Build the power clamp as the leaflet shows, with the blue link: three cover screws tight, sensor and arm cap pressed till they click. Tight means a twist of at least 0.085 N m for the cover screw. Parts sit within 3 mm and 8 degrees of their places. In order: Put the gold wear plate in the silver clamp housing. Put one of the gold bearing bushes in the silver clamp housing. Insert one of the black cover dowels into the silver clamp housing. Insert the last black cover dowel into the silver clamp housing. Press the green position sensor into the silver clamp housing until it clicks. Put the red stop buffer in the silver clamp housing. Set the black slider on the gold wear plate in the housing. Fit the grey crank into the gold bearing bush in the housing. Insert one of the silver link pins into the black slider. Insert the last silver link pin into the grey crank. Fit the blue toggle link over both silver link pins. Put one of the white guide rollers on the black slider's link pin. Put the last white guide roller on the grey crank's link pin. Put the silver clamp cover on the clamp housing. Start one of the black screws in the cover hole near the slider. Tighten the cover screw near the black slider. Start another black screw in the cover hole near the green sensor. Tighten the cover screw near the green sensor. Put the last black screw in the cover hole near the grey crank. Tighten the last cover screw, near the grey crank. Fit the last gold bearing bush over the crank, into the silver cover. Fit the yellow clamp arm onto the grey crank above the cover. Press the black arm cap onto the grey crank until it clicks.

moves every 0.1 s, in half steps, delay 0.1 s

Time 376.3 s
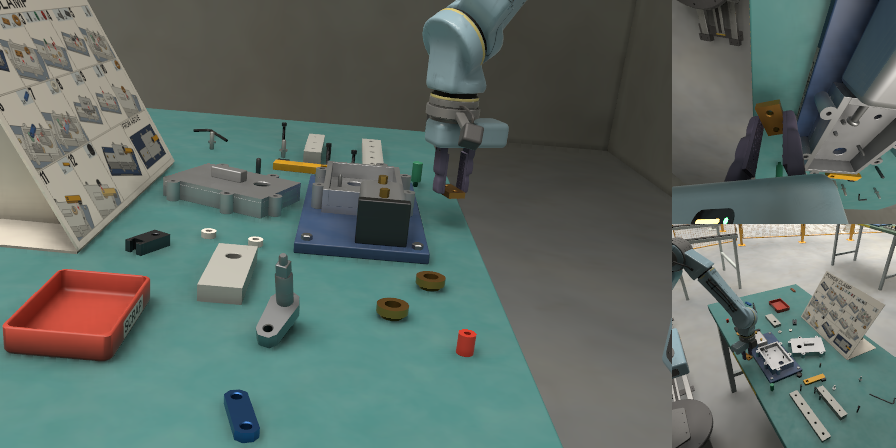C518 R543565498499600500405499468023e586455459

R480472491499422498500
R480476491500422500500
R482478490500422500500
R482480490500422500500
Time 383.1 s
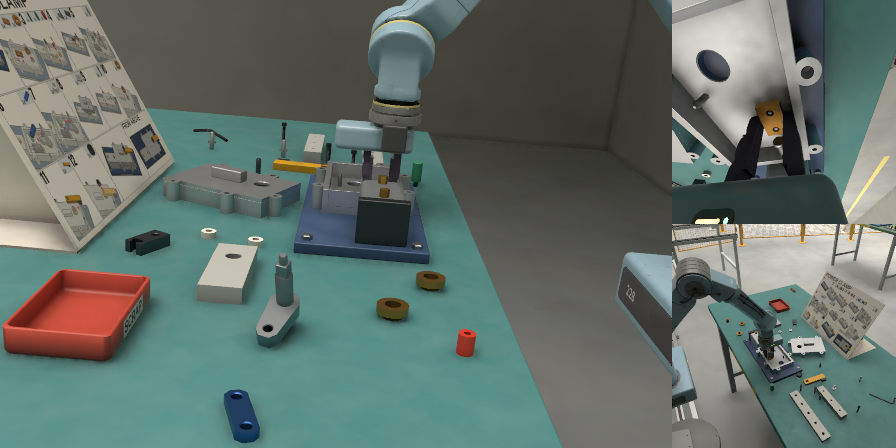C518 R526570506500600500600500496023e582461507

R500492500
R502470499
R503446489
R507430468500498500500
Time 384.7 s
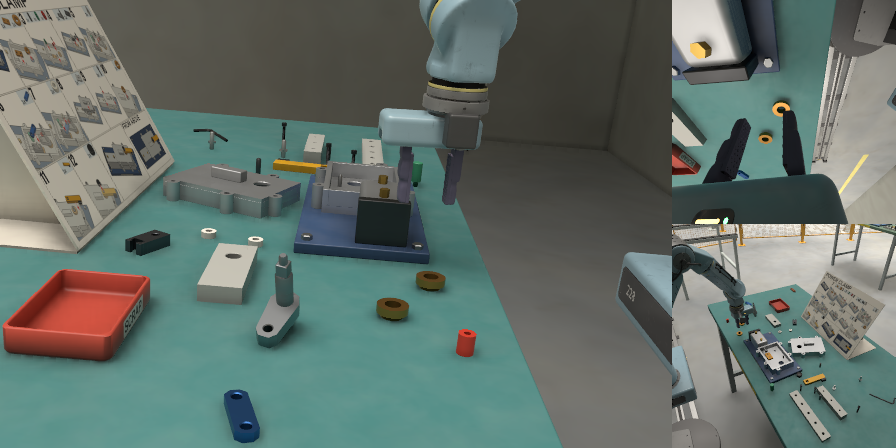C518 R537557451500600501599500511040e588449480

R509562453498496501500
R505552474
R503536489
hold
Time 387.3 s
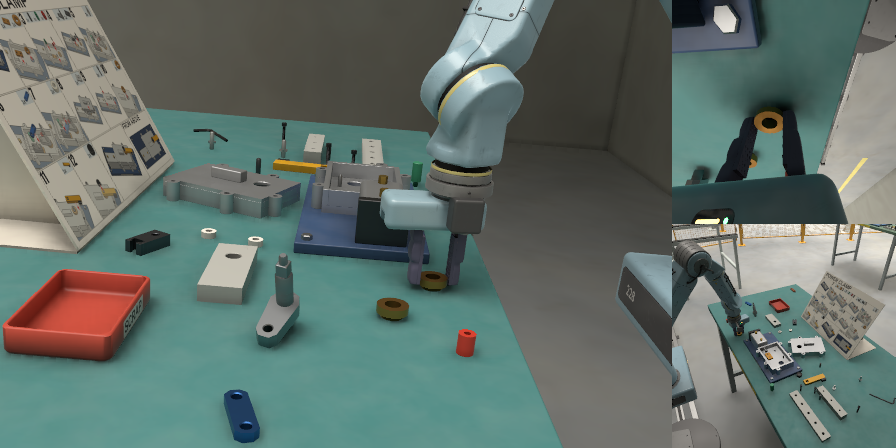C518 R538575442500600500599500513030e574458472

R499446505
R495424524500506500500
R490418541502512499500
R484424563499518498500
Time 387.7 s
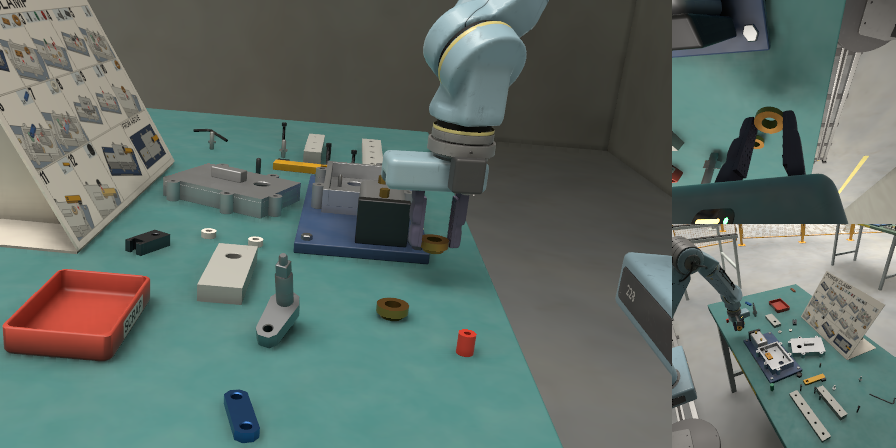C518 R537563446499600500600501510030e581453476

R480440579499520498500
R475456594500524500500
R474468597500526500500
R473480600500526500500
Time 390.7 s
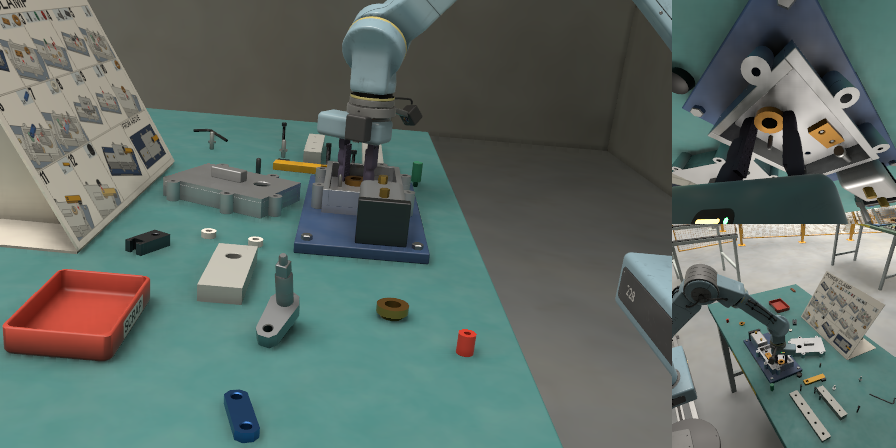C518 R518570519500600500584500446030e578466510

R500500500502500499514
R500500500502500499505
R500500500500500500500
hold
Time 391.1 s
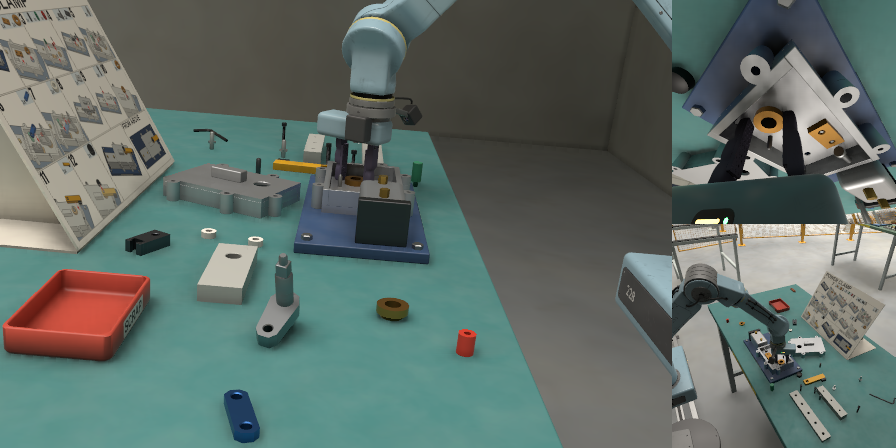C518 R518570519500600501584500446035e578466510

R500484500
R500456500
R491426505498506501480
R478402513498512501500
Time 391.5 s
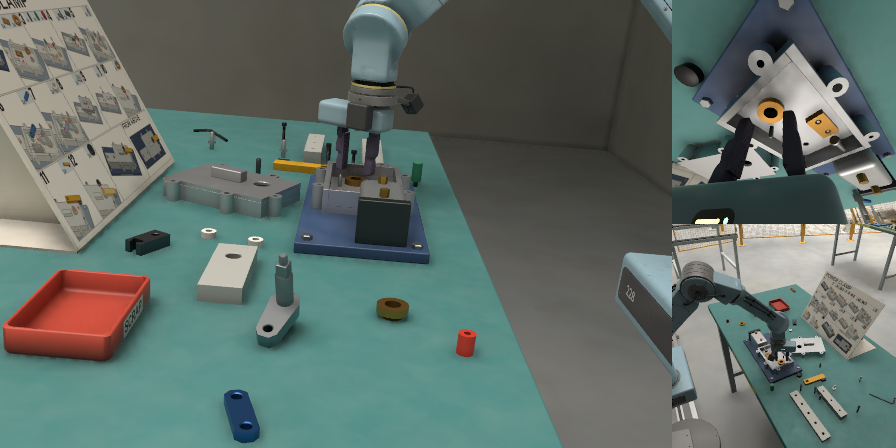C518 R518564519500600500584500446033e580464509

R455400527497522502500
R433414540495534503500
R412448552494544506500
R400480559493548509500
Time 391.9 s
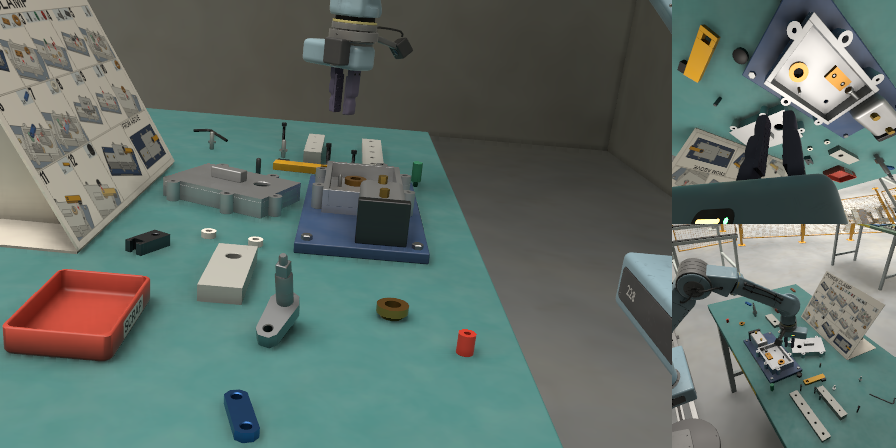C518 R507544526497600498571500430015e582462507

R400516562493550509500
R404546557495548508500
R416570550495542508500
R436588538497532507500
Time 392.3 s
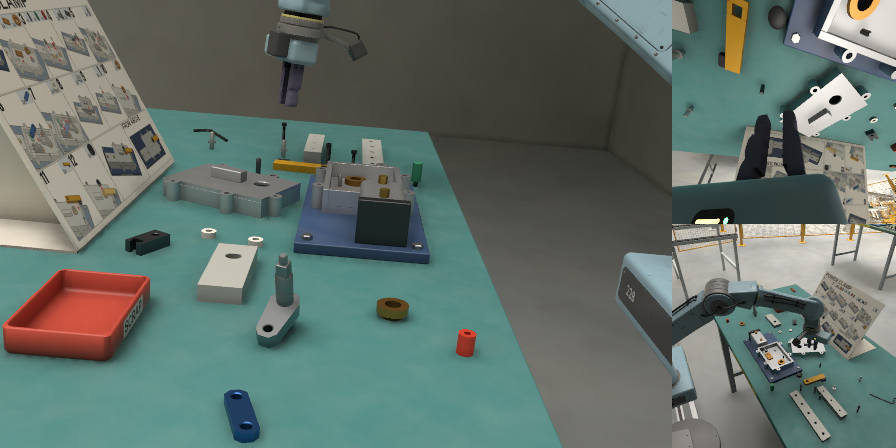C518 R486548539490599495543500410015e567478513

R460590526500522504500
R479574512501510502500
R491548505
hold
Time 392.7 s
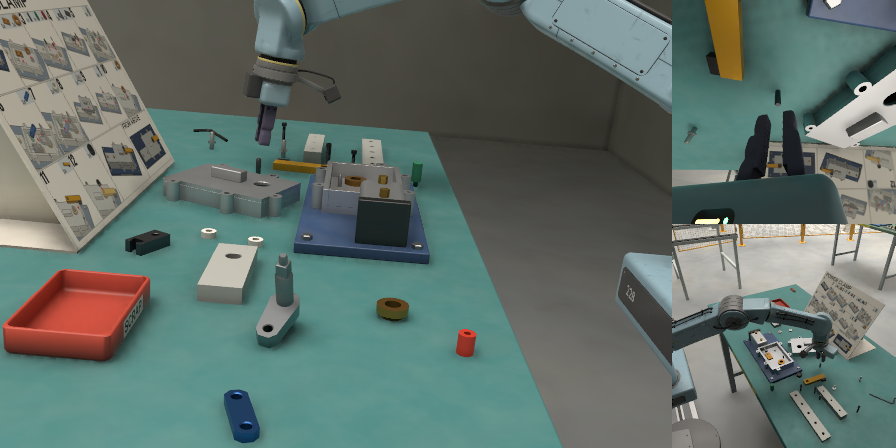C518 R478564543487599496530500405015e558494516

hold
hold
R500510500
R497518499
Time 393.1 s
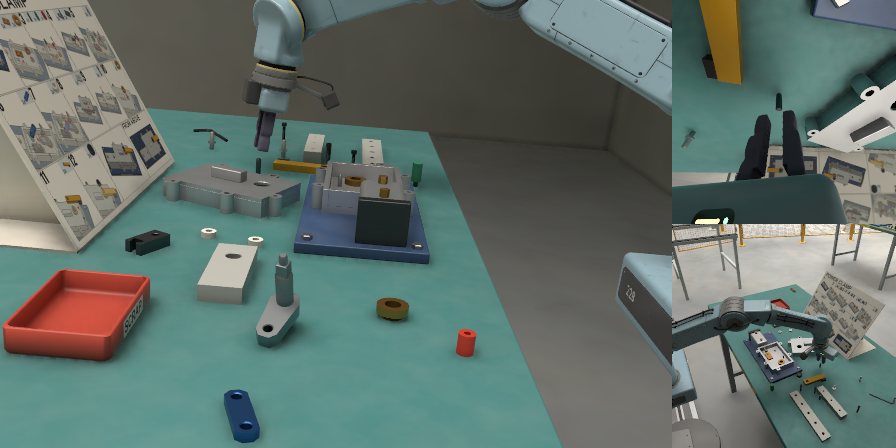C518 R478566544487599496530500405015e558495516

R497524499
R497524499
R498520501
R497514502
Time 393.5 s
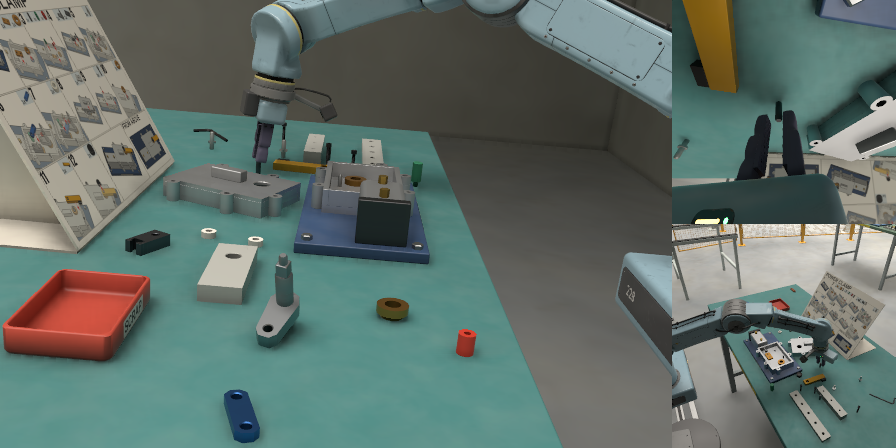C518 R477570543487599496530500405015e557498517

R498508501
hold
hold
R500500500500502500485
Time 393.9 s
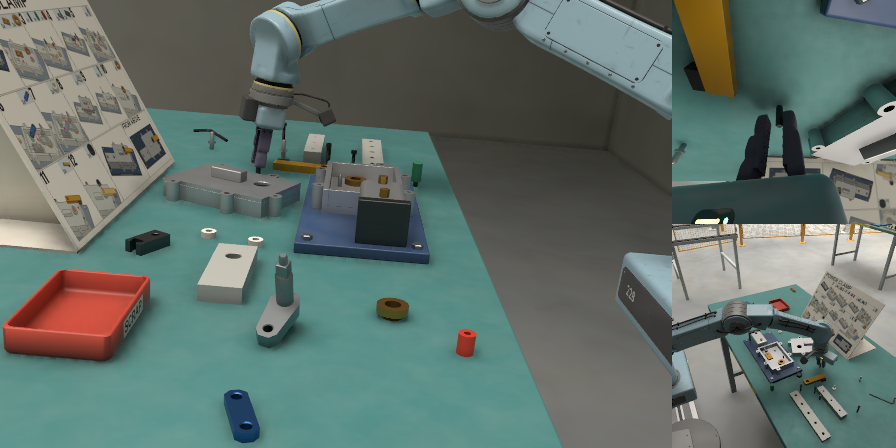C518 R477572544487599496530500405015e556499517

hold
hold
hold
hold
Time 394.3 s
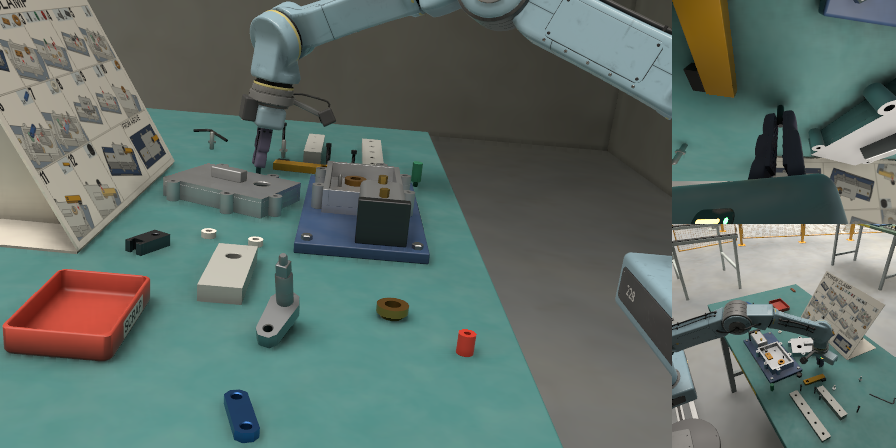C518 R477572544487599496529500404007e556499517

hold
hold
hold
R503472498
R513446495
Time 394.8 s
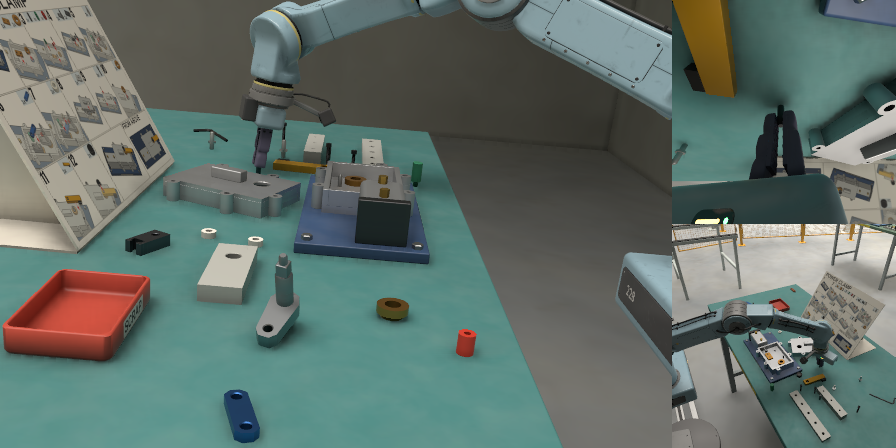C518 R477572544487599496529500404006e556499517

R540434481500504500500
R567442467500506500500
R585452459500508500500
R596462454500508500500e577398480
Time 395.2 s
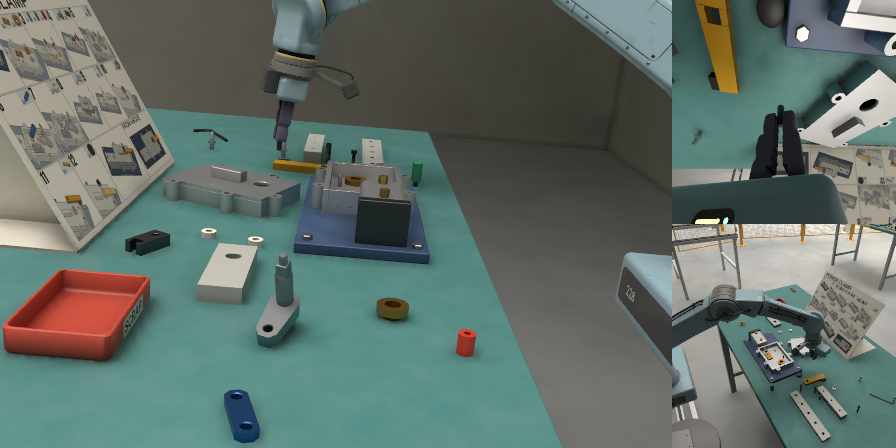C518 R487559538486599497526501404006e564484514

R600472452499508498500
R601480451499508498500
R599490451499510498500
R599494451500510500500
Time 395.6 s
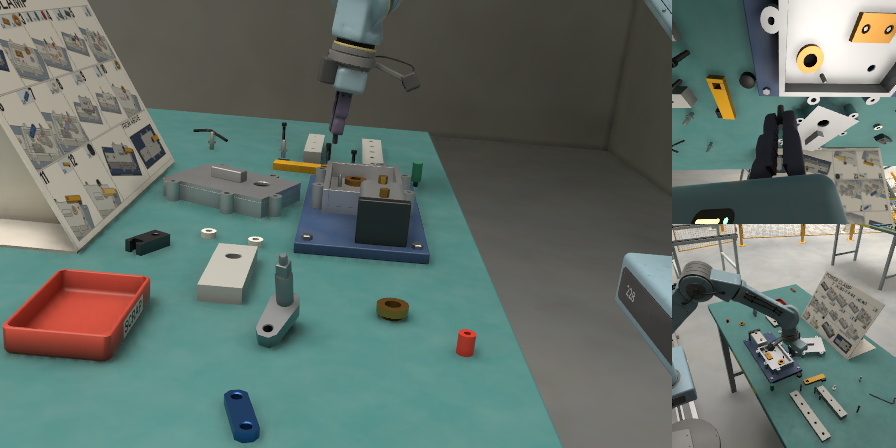C518 R509554528486599498520501402006e580463509

R598502453500508500500
R587510458499506498500
R563520469499506498500
R540524481
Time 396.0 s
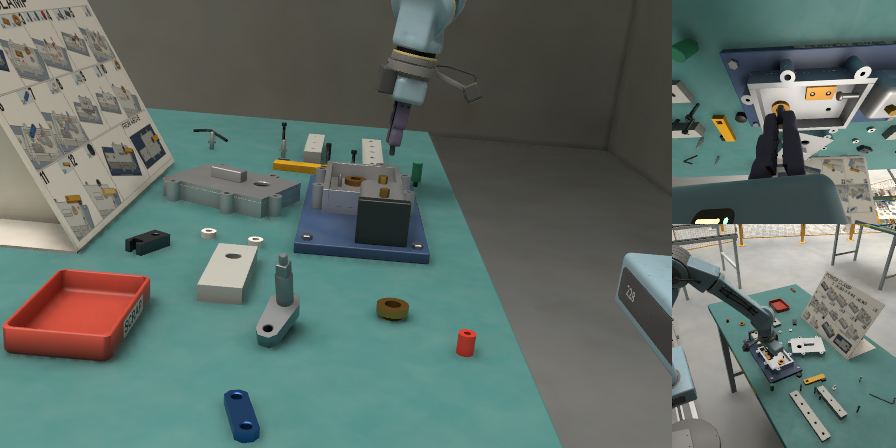C518 R529555518486599498514500401006e593452501

R518518492
hold
hold
hold
hold
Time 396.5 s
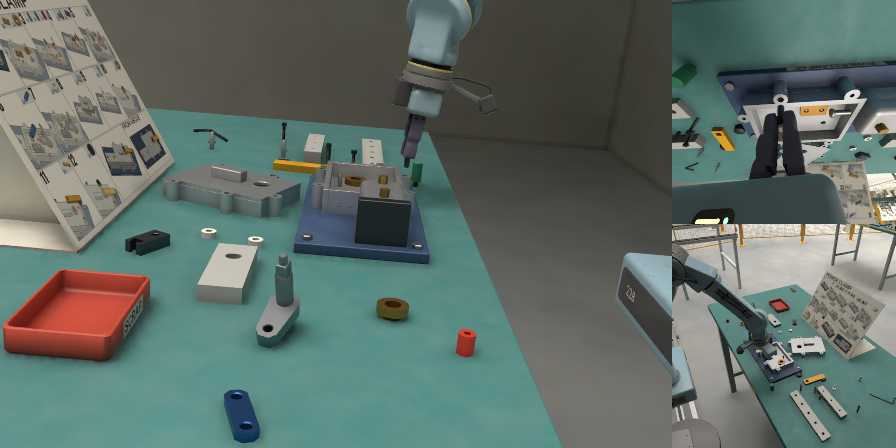C518 R533558517486599499513500401006e595451500

hold
R500504500
R500510500
R500512500
R500512500
R500510500
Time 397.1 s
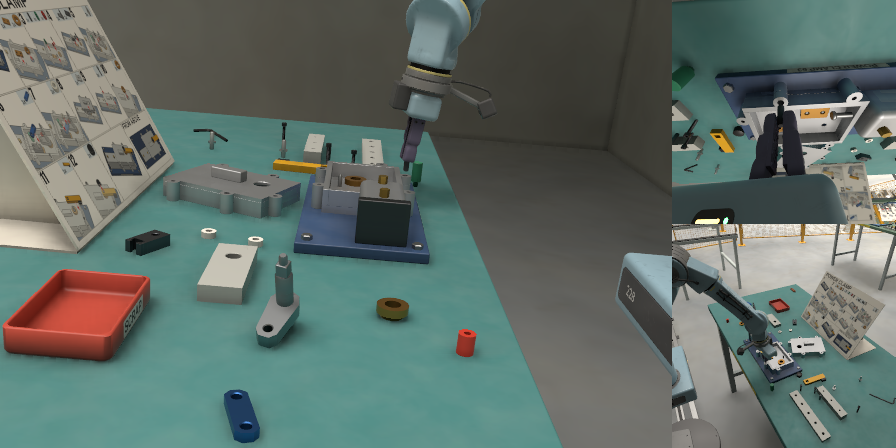C518 R533560517486599499513500401006e594451501

R500508500
R500506500
R500506500
R500508500
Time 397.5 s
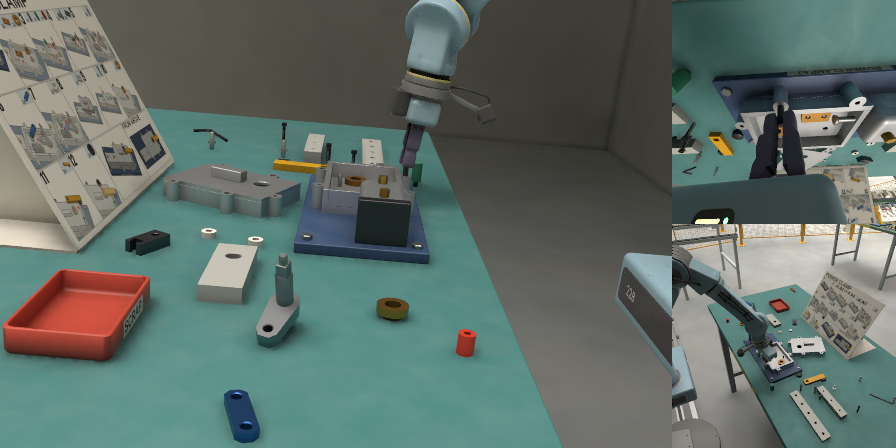C518 R533561517486599499513500401006e593452501

R500510500
R500510500
R500510500
hold
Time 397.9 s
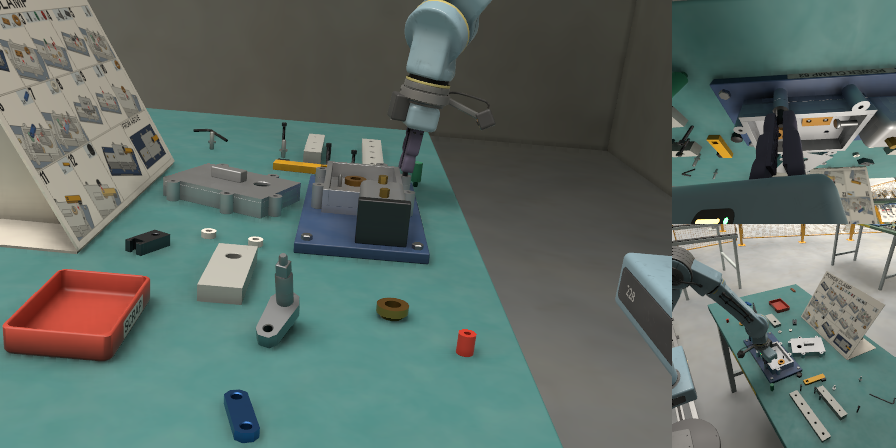C518 R533563517486599499513500401006e591453502

hold
hold
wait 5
R500500500500500500515
R500500500500500500505
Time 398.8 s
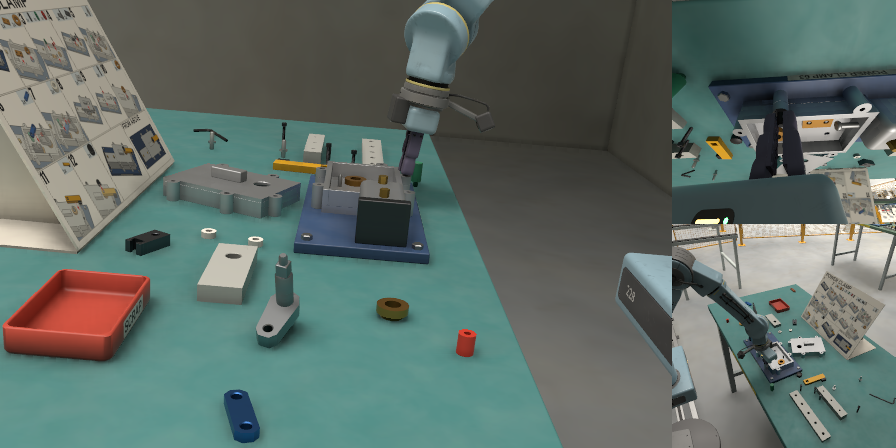C518 R533564517486599499513500401007e591453502

hold
hold
R498490501
R498468504
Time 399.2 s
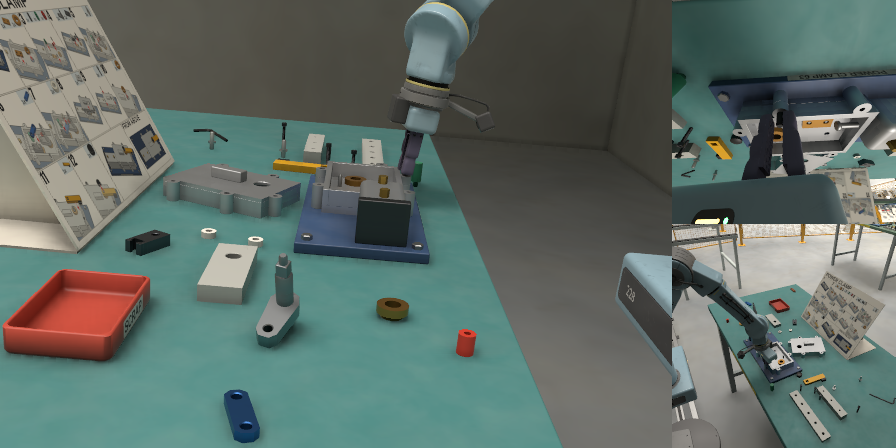C518 R533564517486599498513500401012e591453502

R490456522501502497500
R475458556501506497500
R463472582501508495504
R458484594500508493500
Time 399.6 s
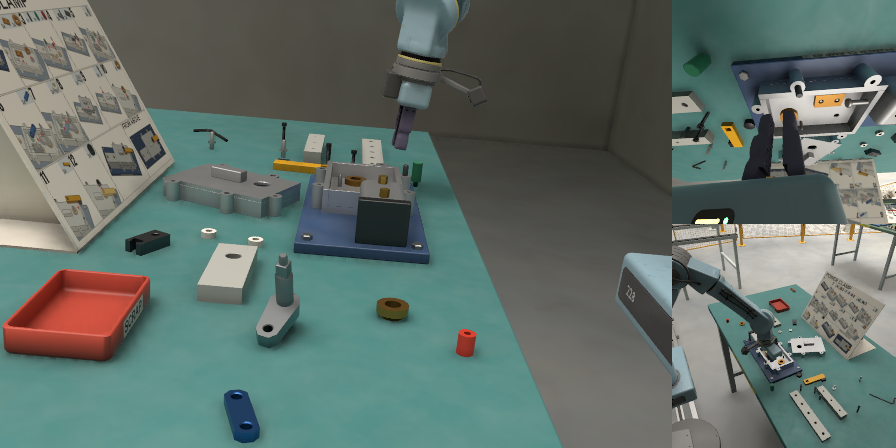C518 R529555525488599499510500400012e593452502

R456494594500506493500
R457500595501508495500
R458504597501508495500
R457508595500508496500
